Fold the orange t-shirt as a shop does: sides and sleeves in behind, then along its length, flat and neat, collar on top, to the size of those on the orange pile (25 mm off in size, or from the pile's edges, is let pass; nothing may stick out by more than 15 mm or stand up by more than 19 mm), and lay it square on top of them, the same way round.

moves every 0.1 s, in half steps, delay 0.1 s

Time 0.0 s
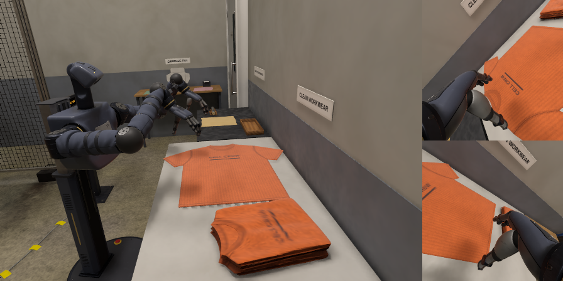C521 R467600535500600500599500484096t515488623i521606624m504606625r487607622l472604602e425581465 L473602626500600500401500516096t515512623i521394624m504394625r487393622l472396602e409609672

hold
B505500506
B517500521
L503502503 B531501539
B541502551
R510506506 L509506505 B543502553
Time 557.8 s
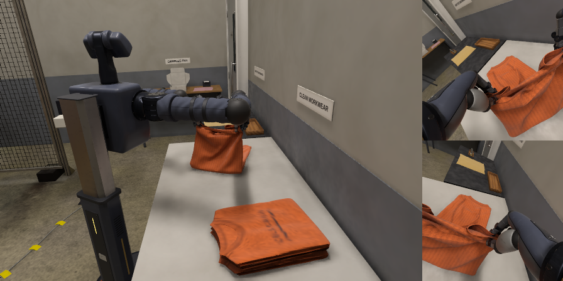C521 R530615585484599507540500592002t514535625i520550626m504554625r488547622l473549610e521563479 L482615603517598491456500410000t512459624i523448626m504445624r488453620l472451609e395572629

B549500501
B540500501
B530500502
R497496495 B520500501
hold
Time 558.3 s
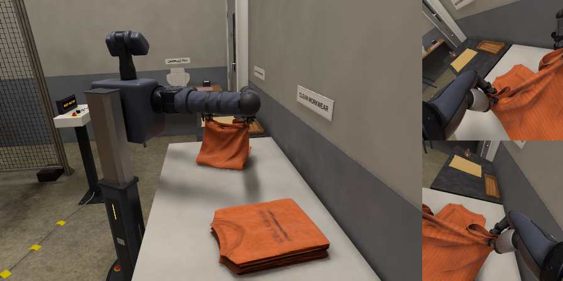C521 R541615609484599506539501592002t514535625i520550626m504554625r488547622l473549610e533563503 L493616626517598491457499410000t512459624i523448626m504445624r488453620l472451609e406572652

hold
hold
hold
hold
hold
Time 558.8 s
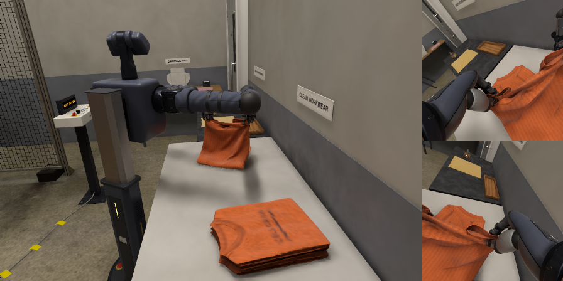C521 R542614609485599507539500592002t514535625i520550626m504554625r488547622l473549610e534563504 L493615627517598491457500410000t512459624i523448626m504445624r488453620l472451609e407572654

hold
hold
hold
hold
hold
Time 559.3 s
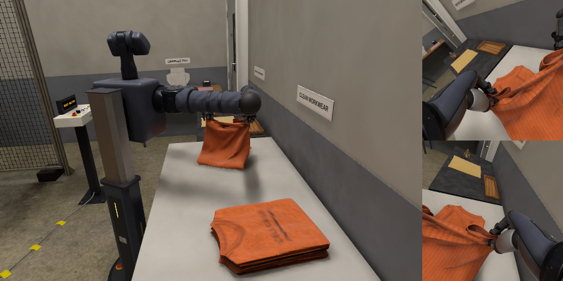C521 R542615610484599506539500592002t514535625i520550626m504554625r488547622l473549610e534563504 L494615627517598491457500410000t512459624i523448626m504445624r488453620l472451609e407572653

R501506508 L501504508
R501512517499500502500 L501508514499500502500
R502514520496500502500 L502512520
R502516523 L502514523497500500500
R504518527497500500500 L503516524496500502500
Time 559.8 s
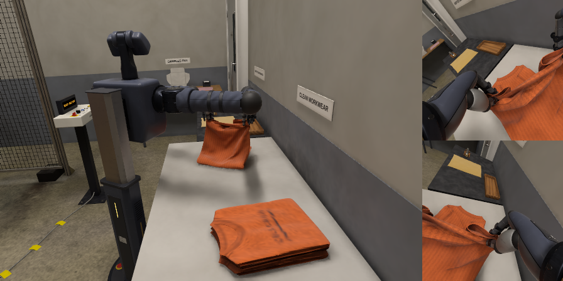C521 R542616612484598506539501592002t514535625i520550626m504554625r488547622l473549610e536563508 L494616629516598491457499410000t512459624i523448626m504445624r488453620l472451609e406573654

R504518527496500502500 L502518525496498502500
R504520527496500502500 L502522525496498502500
R504524529496500502500 L504524527496500502500
R504526529495500503500 L505526528493500502500
R504526529495500503500 L504528529493500502500
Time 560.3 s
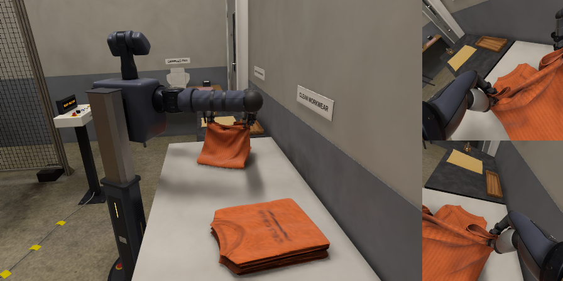C521 R543623620482598501539506592002t514535625i520550626m504554625r488547622l473549610e538564517 L495623637515598487457494410000t512459624i523448626m504445624r488453620l472451609e403576655

R505528528493500502500 L504528529495500503500
R505530528493500502500 L504530527495500503500
R505534525493500502500 L504532527493500502500e497510500
R505536525493500502500 L504536527493500502500e498510499
R505536525493502502500 L505536525492500504500
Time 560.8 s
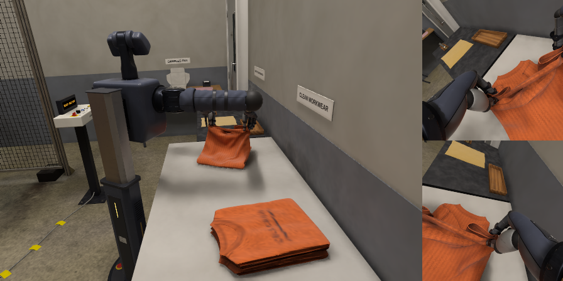C521 R545631627479598495539513591002t514535625i520550626m504554625r488547622l473549610e540566529 L496631644512597480457487410000t512459624i523448626m504445624r488453620l472451609e402580655

R505536525493502502500 L506536524492500504500
R505538522492500504500 L506536524492500504500
R506536521492500504500 L506536524492500504500
R506534521492502504500 L506536524492502504500
R505534522492500504500 L506536524492502504500
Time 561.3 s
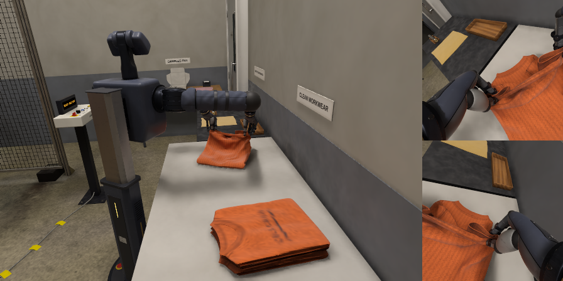C521 R546641634476596487539522590002t514535625i520550626m504554625r488547622l473549610e540570541 L498641651508596472458478412000t512459624i523448626m504445624r488453620l472451609e403585653

R505534522492500504500 L506534521492500504500
R506534521492502504500 L506532521492500504500
R506532518492502504500 L506532518492500504500
R506530515492500504500 L506530518492500504500
R504528514492500504500 L504528517493502505500
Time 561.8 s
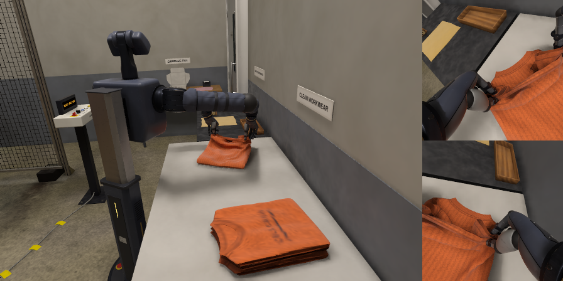C521 R548651639472594480539531587002t514535625i520550626m504554625r488547622l473549610e538574553 L500651657504593464458469415000t512459624i523448626m504445624r488453620l472451609e406589649

R505528512493502502500 L504528514493502505500
R504526511493502502500 L507526514493500502500
R504524508493500502500 L505522512493500502500
R504520508493500502500 L504520508
R502516507 L502516507497500503500
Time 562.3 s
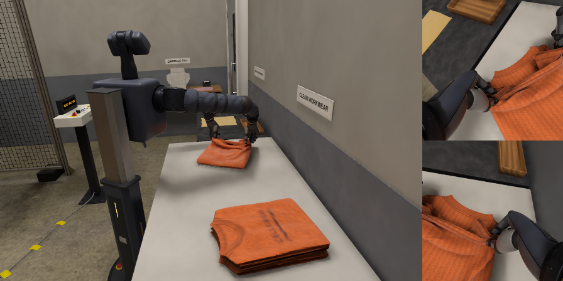C521 R549659642468591473538538584002t514535625i520550626m504554625r488547622l473549610e534579562 L501658660500590457459461418000t512459624i523448626m504445624r488453620l472451609e412591643

R499508504497500500500 L500508506
hold
L500500500
hold
hold
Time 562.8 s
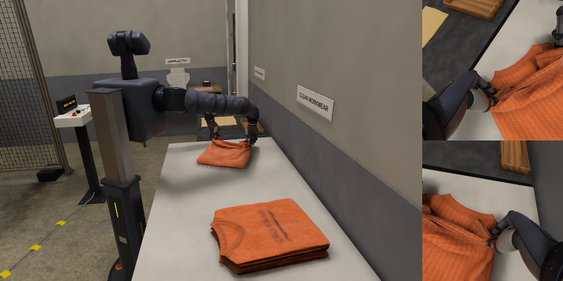C521 R549661643468590471538541583002t514535625i520550626m504554625r488547622l473549610e533580565 L501661661499590456459460418000t512459624i523448626m504445624r488453620l472451609e415591640

hold
R500500500
R502500501
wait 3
R499500502504500498500t504530487i499485493m500496497r500502500l499502500 L502500501501500498500t506475489i497517493m501503498r500498501l500498500
R500502503507500498500t503514494i501498498m500504499r499510501l498510501 L500502503505500497500t504491496i498502499m501496500r499491502l499493501
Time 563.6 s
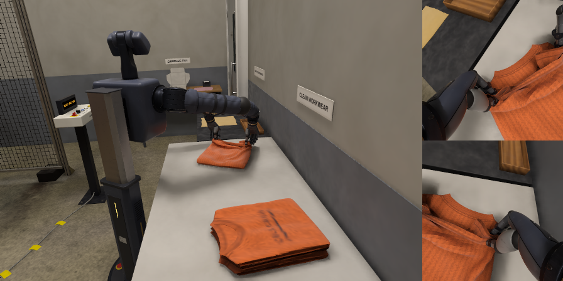C521 R549661643468590471538541583002t514535625i520550626m504554625r488547622l473549610e533580566 L501661661499590456459460418000t512459624i523448626m504445624r488453620l472451609e415591640

R502504504511500496500t501495499i499514500m500512501r499519500l498517501e508494491 L500502506510500495500t503510500i500489500m500489501r499481502l498481501
R503502505512502495500t500487500i497518501m500512501r500515500l499518500 L502502507511500493500t505517501i502484499m500488501r500484501l499482500
R503500505512502495500t501484501i498514499m500512501r501508499l501513499 L502502507512500492500t505519501i501483498m500489501l501488499e486498517
R503500505514500493500t500490500i499510499m500506500r501507499l501506499 L502500507514500493500t501512501m500495501r500493500l501493499
R503500505514500493500t500497500i499504500m500502500l501503499 L503498505514500493500t500503500i500496500m500499500l501496500
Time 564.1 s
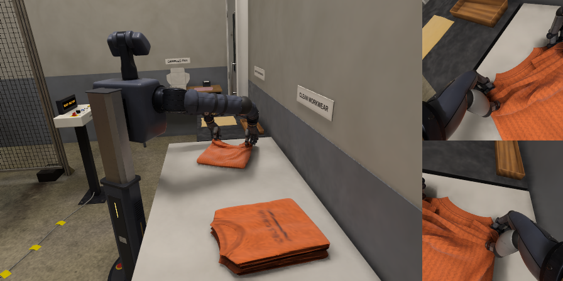C521 R550662645471594480540531586025t515527624i522566626m504568625r487565622l471568610e534579562 L502662663504593464457469415025t515473624i521434625m504432625r488435622l471432610e412592643

R502498504515500494500 L502500504514500493500l501497500
R502498504515500494500 L500500503514500493500
R502498504514500493500i500499500 L500498503512500492500i500501500
R499500504510500495500 L500498503511500493500
R499500502508500496500 L500500503508500496500
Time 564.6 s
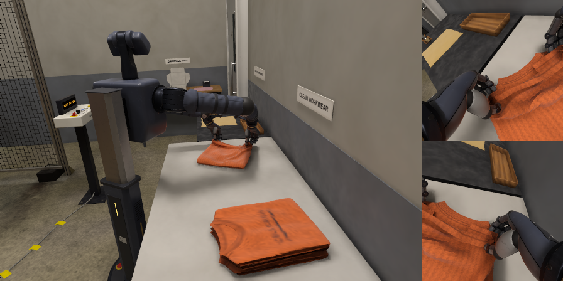C521 R551661647477597493541516590031t515524624i521570626m504570625r488570621l472571609e536579557 L503661665510597477455483412030t515476624i521430625m504431625r487430622l473428609e408592646

hold
R500498500
hold
hold
hold
R498490499501500498500 L498490499503500497500
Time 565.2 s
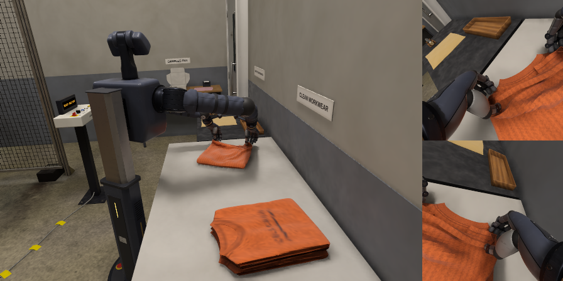C521 R551661647479598496542512590031t515524624i521569626m504570625r488570621l472571609e536579555 L503661665512597480455487411030t515476624i521430625m504431625r487430622l473428609e407592647

R498482496505500497500 L500480497505500497500
R500476494505500497500 L498476496507500498500
R496478492505500497500 L498476490507500498500
R495482488505500497500 L496482486505500497500
R494488485505500497500 L493488486505500497500
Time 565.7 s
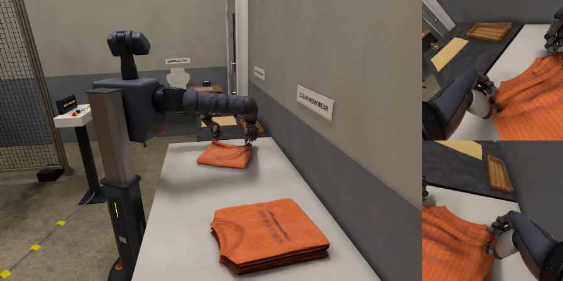C521 R551657647481598500542508590031t515524624i521569626m504570625r488570621l472571609e538577552 L503657664514598485455492411030t515476624i521430625m504431625r487430622l473428609e405591649

R495494490504500498500 L496492492
hold
hold
hold
hold
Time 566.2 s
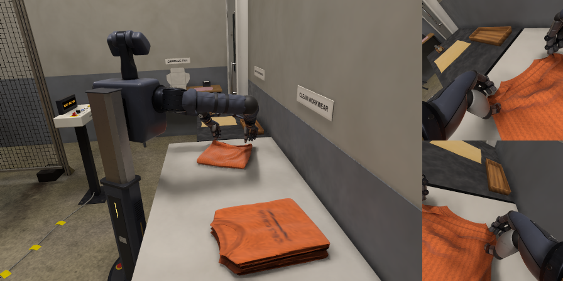C521 R550655645483598503542505591031t515524624i521569626m504570625r488570621l472571609e539576548 L502655663515598487455495411030t515476624i521430625m504431625r487430622l473428609e404590650

R493496484503502500500t500504500i500495500m500496500r500497500l500496500 L494496482504502501500t500497500i500503500m500503500r500503500l500503500
R487492468507502498500t500505500i500494500m500495500r500496500l500495500 L490494465507504501500t500496500i500504500m500505500r500505500l500505500e490510502
R485494461507502498500t500505500i500494500m500495500r500496500l500495500 L490494460508502499500t500496500i500504500m500505500r500505500e487520500
R483498465504502498500t500505500i500495500m500495500r500496500l500495500 L488496461506502500500t500496500i500505500m500505500r500505500l500505500e490524497
R483504470503500497500t500504500m500495500r500496500 L491502464504502501500t500496500i500505500m500505500r500505500l500505500e492520494
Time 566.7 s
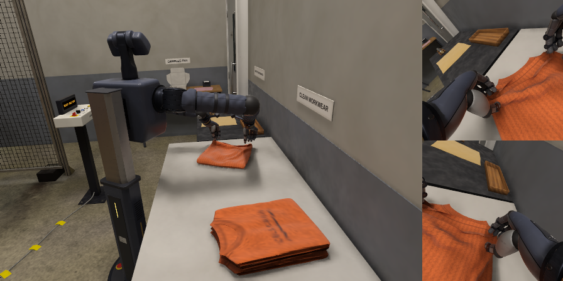C521 R548654639484598507543501590022t515528624i521564626m504565625r488566621l472567609e540575541 L501654657515598491454499411023t515473624i521434625m504435625r487435622l473432609e402592650

R484510476t500500499m500499500r500495500 L492510467i500505500e501514493
R486516480501500498500t501507498i500495498m500498499 L493516468502500501500t500497500m500502500r500502500
R489518485501500498500t500502500i500499500m500499500 L494516474503500500500t500495498i500503499m500502499
R492520491501500498500t500505499i500497499m500498499 L494518482t500498500i499500500m500499500
R495522493501500498500t501510497i500495498m500497499 L496520489503500500500t500496499i500503499m500501499e498522487
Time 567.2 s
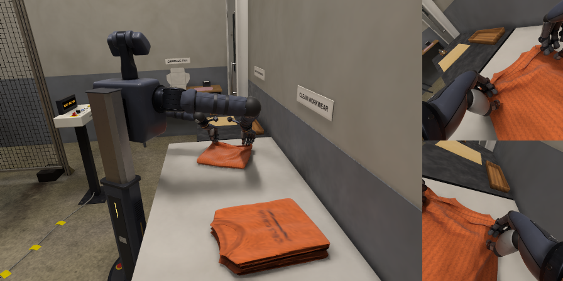C521 R544657633486599509543498590012t515533623i521558625m504561625r488561621l472563609e540575535 L499656649514599494453501412013t515468624i521440625m504440625r487439622l472437609e402597649

R495522496t500499501i500502500m499500500 L498520493t501491497i500505498m500503499e496528486
R497520500501500498500m500501501 L498518496501500498500t501486495i500508497m500504498e496522489
R500514506 L500512506t500502501i500498501m500499501e497512495
R504504511 L504504517t500501501i500498501m500499501
R506500515 L506502521t500502501i500499501
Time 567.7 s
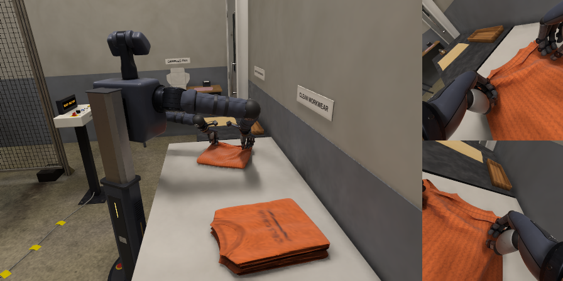C521 R543663633487599510543497590011t515534624i521560625m504560625r488561621l472563609e539578535 L498661647515599496453504412000t516457621i521445623m504443624r487439622l472437609e401602646

R507500519 L508500522t499506502i500497501m500498501
R509500521 L509500523
R509500523 L509498526
R511500525 L510500529
R509502526 L511500530
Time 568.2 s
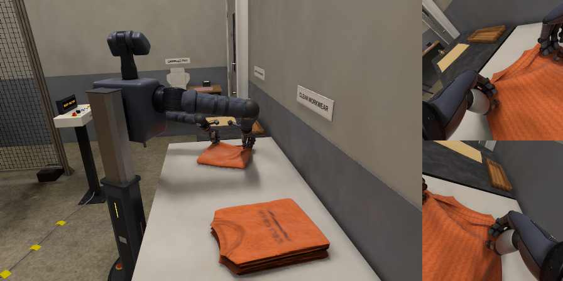C521 R546663638487599510543497590012t515534625i521561625m504560625r488561621l472563609e539578540 L500662653515599496453503412011t515466624i521440625m504440626r487439622l472437609e402601646

R511502527 L511500530
R512502529 L510502532
R514500530 L510502535
R514500530 L512500536
R513502532 L513500534
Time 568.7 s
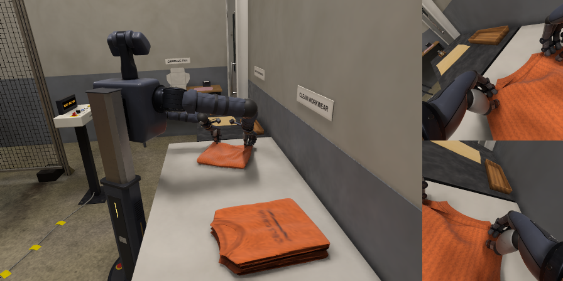C521 R548664645487599510543497590012t515534625i521561625m504560625r488561621l472563609e538580548 L503662661515599496453503412011t515467624i521440625m504440626r487439622l472437609e405600645

R514502533 L511502533e518486494
R514500533 L510502535
R514498533 L510498535
R514498530 L510496532
R511496525 L509494526
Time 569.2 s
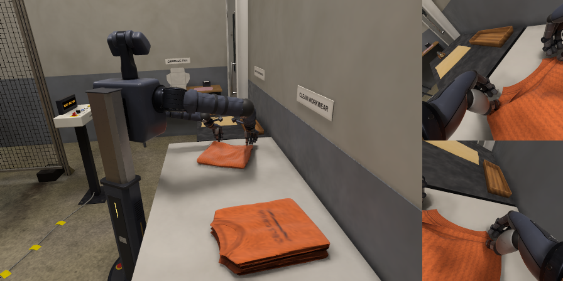C521 R553664655487599510543497590012t515534625i521561625m504560625r488560621l472563609e535581558 L507662672515599496453503412012t515467624i521440625m504439626r487439622l472437609e409597642

R509490518 L506490518e511486499
R505482512 L505486512
R504476508 L504482508
R502474507 L503480505
R502472504 L500480506
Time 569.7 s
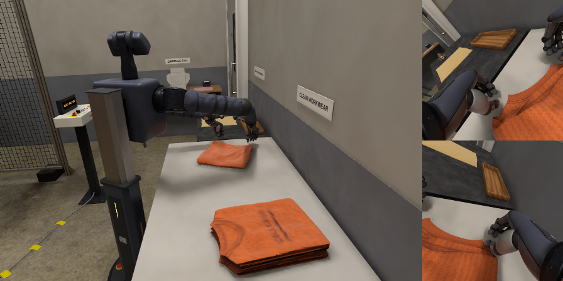C521 R555660659487599510543497590012t515534625i521561625m504560625r488560621l472563609e534581562 L509659677515599496453503412012t515467624i521440625m504439626r487439622l472437609e412594642

R502474501 L500482503
R500486500 L500488500
hold
hold
L499500502
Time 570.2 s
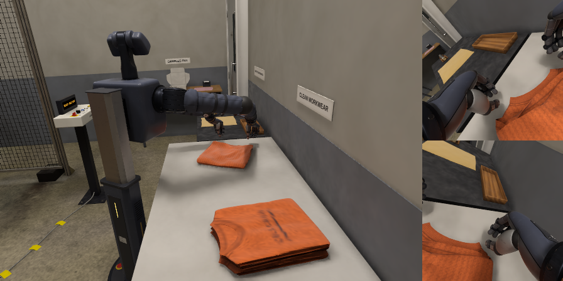C521 R555656660487599510543497590012t515534625i521561625m504560625r488560621l472563609e535579561 L509656677515599496453504412012t515467624i521440625m504439626r487439622l472437609e412592643

Rt500496500i500504500m500504500r500504500l500503500 Lt500504500i500496500m500496500r500496500l500496500
R497498495499500502500t500488500i500512500m500512500r500513500l500511500 L497498495497500503500t500512500i500487500m500488500r500491500l501491500
R495496490495500503500t500481500i500518500m500518500r500519500l499515501 L495496488495498503500t500517500i500483500m500483500r500486500l499483500
R495496488492500504500m500513500l500515500 L493496484492498504500i500486500m500487500l500486500
R492496485490498505500m500508500 L490498481490498505500t500508500m500493500r500490500
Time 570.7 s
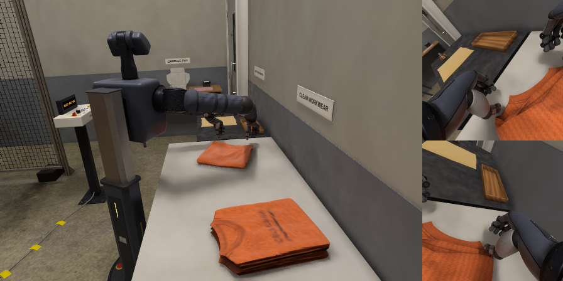C521 R554655659486599507543500590040t515520625i521575625m504574626r488575621l471576610e535579561 L508655676514599493454500411038t515479625i521426625m504426626r487428622l472425610e412592643

R491498482490498505500 L488498480490498505500
R490500481490498505500l501501500 L490498478490498505500
R490504478488500505500 L489504475488498505500
R490508478488500505500 L489508473488498505500
R490512484490498505500 L490514478490498505500
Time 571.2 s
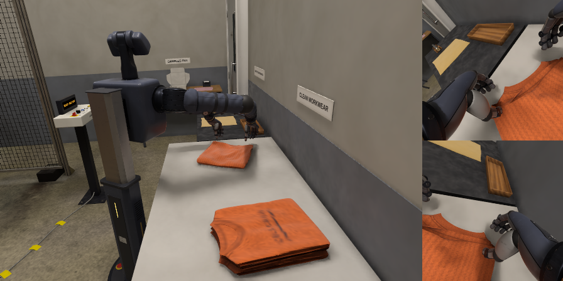C521 R552656653481598497542511590051t515514625i521579625m504579625r488580621l473582609e536577559 L505656669509598483456489411047t515485624i521422625m504422626r487421622l473420610e410592644

R492518488495498503500 L492518485493498505500
R495522493e499502507 L496522489
R500524497497500500500e497504510 L498524496e505504494
R500522500 L500524500
R499522502 L500520503
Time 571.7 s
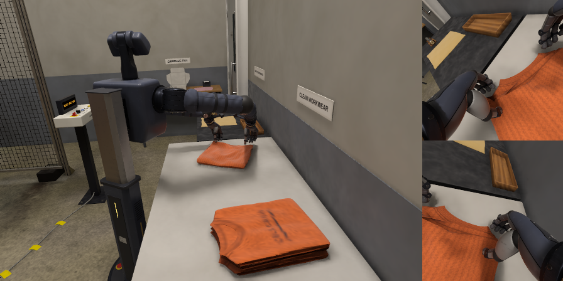C521 R550660651479598493541515590051t515514625i521579625m504579626r488580621l473582609e535578560 L504661666507598479457484411048t515485624i521422625m504422626r487421622l473420610e410594643

R499514502
L500502500
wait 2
R500502497 L498502499
R500506497 L498508499
R498510499 L500510497498498499500
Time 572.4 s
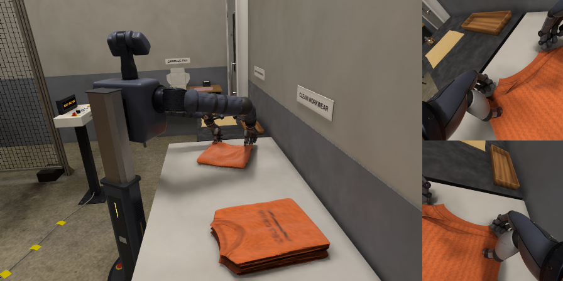C521 R550663651479598493541516590051t515514625i521579625m504579625r488580621l473582609e535580561 L504663666507598480457484411048t515485624i521422625m504422626r487421622l473420610e411595642

R500510500501500498500 L501510498
R500510500 L500512500
R500510500 L500510500
R500508500 L500508500
R500508500 L500508500
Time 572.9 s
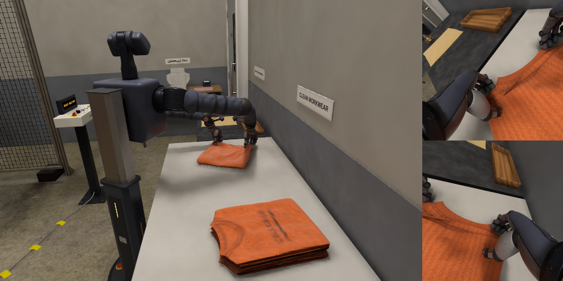C521 R550666650480598493541515590051t515514625i521579625m504579626r488580621l473582609e534581562 L504666666508597479458484411048t515485624i521422625m504422626r487421622l473420610e412597640

R500508500 L498508499
L498508499m500499500
Rm500501500 L500508500500500500500t501500500
Rt500501500
hold
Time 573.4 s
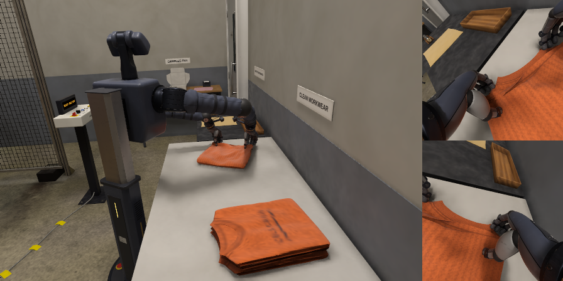C521 R551667651480598493541514590051t515514625i521579625m504579625r488580621l473582609e534582562 L504667666508598480457485411047t515485624i521422625m504423625r487421622l473420610e412597640

R500500500 L500500500m500498501
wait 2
Rt500501499
R500502500
Rm500501500
Rm499501501 L498504499m500498501
R497506500 L498506499
R497510500 L498508499
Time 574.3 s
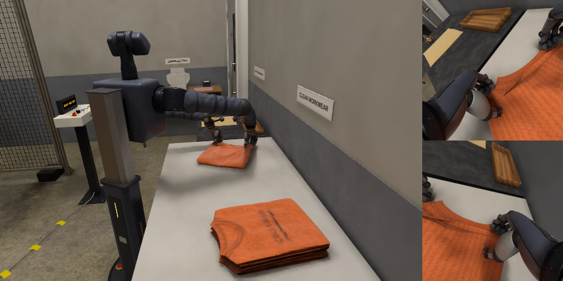C521 R551667651480598493541515590050t515515624i521579625m504579625r488580621l473582609e534582562 L504667666508598480458485411048t515485624i521422625m504422625r487421622l473420610e412597640

R498512499t500500501m500502501
L500510500
Rt500500501
Rm500503501
R497512497
hold
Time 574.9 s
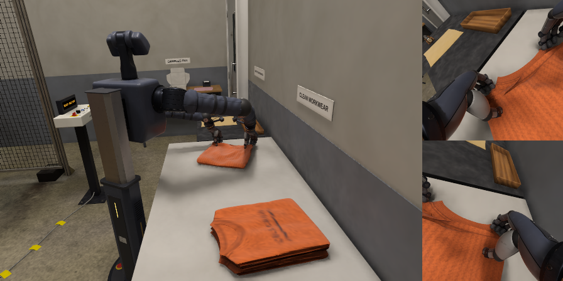C521 R550668651481598494542514590050t515515625i521579625m504578625r488580621l473582609e534582562 L504667666508598480457485411048t515485624i521422625m504422625r487421622l473420610e412597640

Rm501503502
R498512499t500499500m501503502 Lt500499500
hold
Rm500504502
Rt500505500i500495500m500496501r500495500l500496500 L500510497t500495500i500505500m500504500r500505500l500504500
R497512497 Lm500505500
Ri500495500m500495500r500495500l500496500 Lt500495500i500505500r500505500
R498510496t500505499i500495500m500495500r500495500l500496500 Lt500495500i500505500m500504501r500505500l500504500
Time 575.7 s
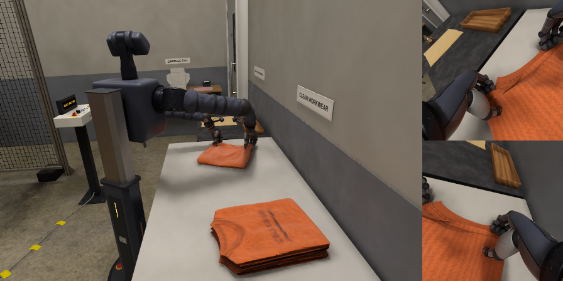C521 R550668651481598494542514590043t515517625i521575625m504575625r488576621l473578609e534582562 L504668666508598480458485411041t515482625i521426625m504425625r487425622l472423609e412597640

Rt500505499i500495500l500496500 L498508499i500505500m500504501r500505500
Rt500505500m500496501r500496500l500496500 Lt500495500i500505500m500504501r500505500l500504500
R498508499t500504500i500495500m500497501r500496500l500495500 Lt500495500i500505500m500504501r500505500l500504500
Rt500504500i500495500m500496501r500496500l500495500 L500510500t500494499i500505500m500504500r500505500l500504500
R498510499t500506500m500496501r500496500l500495500 Lt500494499i500505500m500505500r500505500l500505500
